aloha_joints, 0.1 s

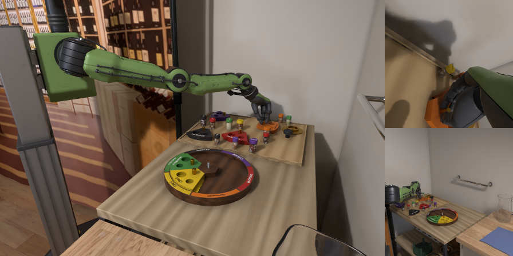R joints 68 13 21 -49 -23, 772 -354 44, 3 -34 -94, 99 10 0, 5, tips 15 35 124, 23 55 125, 6 56 126, -10 41 58. Torso joints 697. Base. Camera -42 -1064 444, 48 79 -38, 85 -53 -2
[1.185, 0.236, 0.374, -0.855, -0.407, 0.05, 0.015, 0.035, 0.124, 0.023, 0.055, 0.125, 0.006, 0.056, 0.126, -0.010, 0.041, 0.058, 0.697, 0.000, 0.000, 0.000]

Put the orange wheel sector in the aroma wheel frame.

[1.187, 0.236, 0.367, -0.851, -0.408, 0.00, 0.016, 0.044, 0.121, 0.023, 0.051, 0.124, 0.006, 0.051, 0.123, -0.010, 0.043, 0.055, 0.697, 0.000, 0.000, 0.000]
